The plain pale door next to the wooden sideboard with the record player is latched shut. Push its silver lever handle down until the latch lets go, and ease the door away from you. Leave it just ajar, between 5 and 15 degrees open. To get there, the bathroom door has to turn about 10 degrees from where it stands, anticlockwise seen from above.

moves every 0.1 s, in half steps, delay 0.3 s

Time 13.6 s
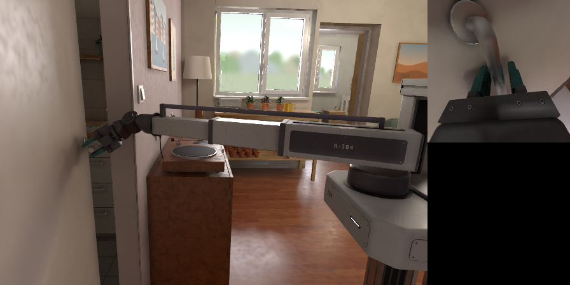C513 R386562482417553480551585513035e449537483

R509498502500500502511
R521492504499500506500
R546488506498500509540
R574490511497500507540
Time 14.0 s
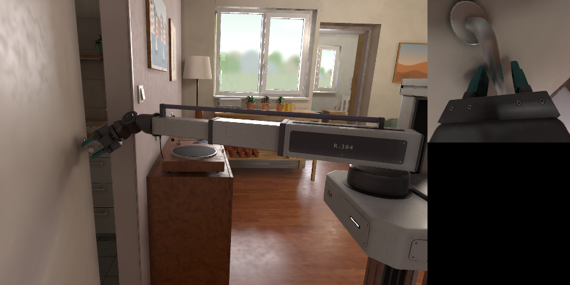C513 R386562483417553481551585513046e449537482

R594498508500500502535
R600510507503500493500
R597526502504500483500
R592538499505500474500
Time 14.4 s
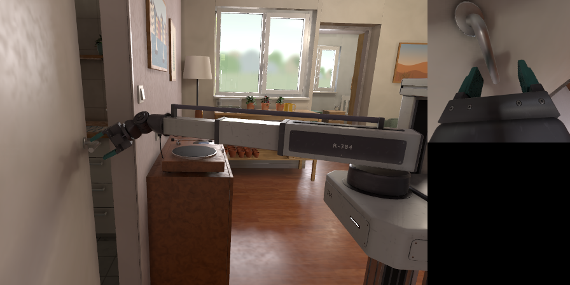C513 R397560484415549480547587512072e459537483

R583544496505500468500
R571546495507500466500
R554542494507500468500
R536532494507500474500
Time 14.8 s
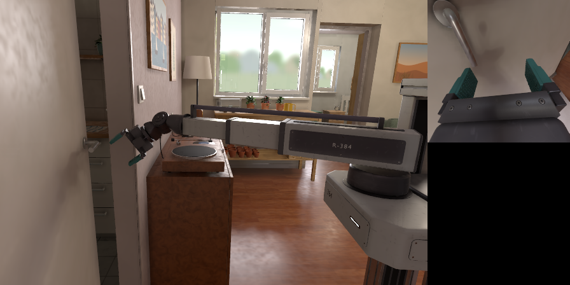C513 R417566484422560482558580515094e476537482

R520520498504500483500
hold
hold
hold
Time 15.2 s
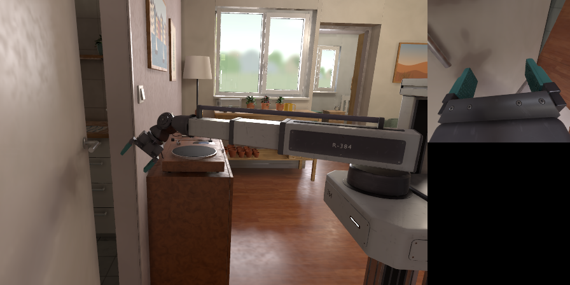C513 R427573483435575485572567518094e481537480

R500500500
hold
hold
hold
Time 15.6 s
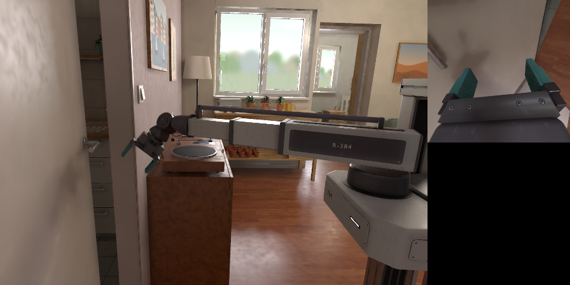C513 R428574483436576486574565519094e481537480

hold
hold
hold
hold
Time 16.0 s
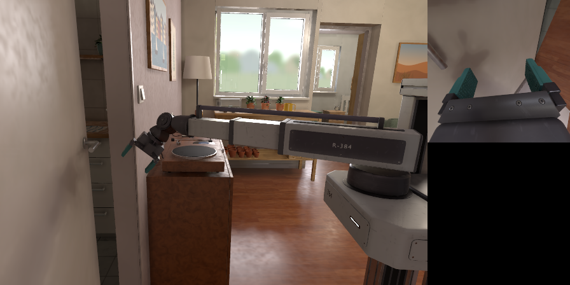C513 R428574483437576486574565519094e481537480

hold
hold
hold
hold
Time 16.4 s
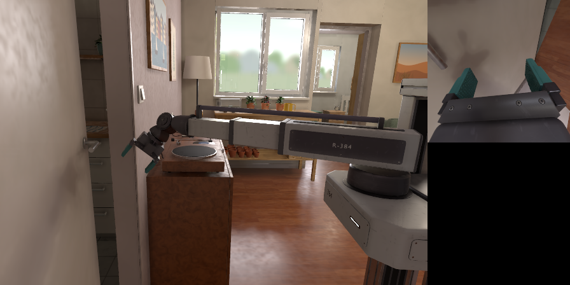C513 R428574483437576486574565519094e481537480

hold
hold
